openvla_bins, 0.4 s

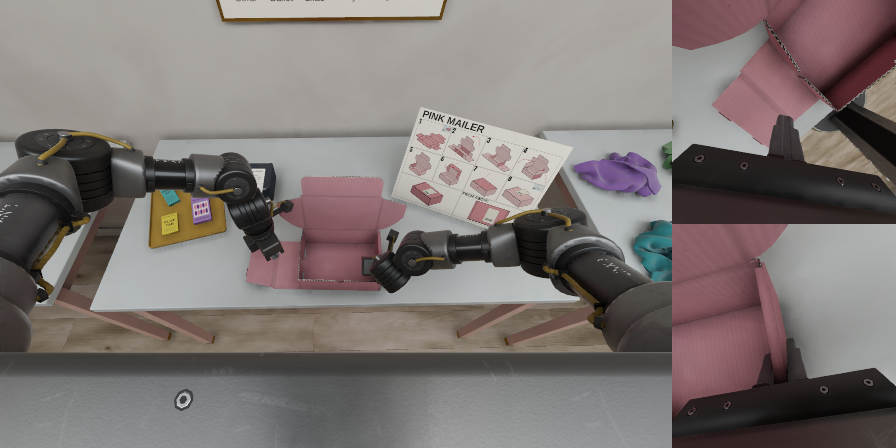R 125 116 869, 1 4 100, 100 2 -1, 9. L -167 81 788, 7 55 83, 53 68 -50, 0. Base. Head 0 59. Camera 829, 0 -52 -86

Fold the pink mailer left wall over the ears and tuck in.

128 128 128 128 128 128 20 85 128 135 118 86 42 0 128 128 128 128 128
